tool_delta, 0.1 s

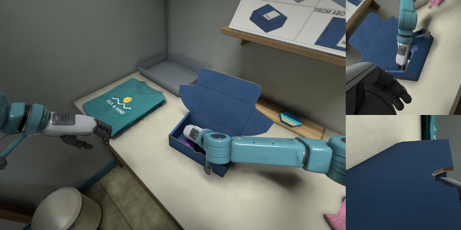R 105 512 368, 38 74 56, -83 0 56, 44, tips 14 6 124, 15 87 125, 6 43 74. L -214 359 224, 6 99 13, -93 10 -36, 27, tips 15 -26 124, 21 -68 126, 4 -68 125. Base. Head 0 47. Camera 1327, 0 73 68, 100 0 0

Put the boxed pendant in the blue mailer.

R498500499500500500486t501508501i500492501m500500497 L500500500500500500501t500501500i500500500m500500500 B500500500
